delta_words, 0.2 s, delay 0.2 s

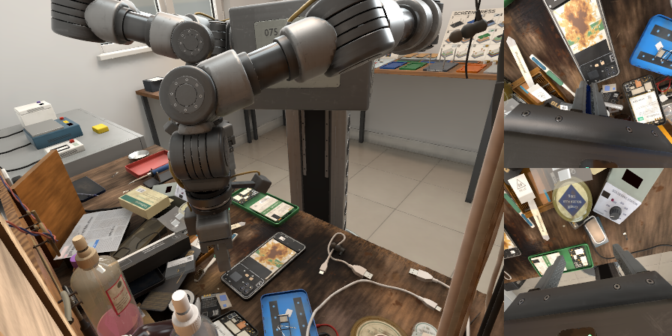R -120 332 636, 0 100 0, -69 0 73, 88. L -93 382 389, 0 100 0, 12 0 -99, 8. Base. Camera 425, -5 47 88, 99 11 0

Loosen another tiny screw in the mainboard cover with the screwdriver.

R down 1 tipaway 0 L right 1 down 3 away 1 ccw 45 close 8 B500500500
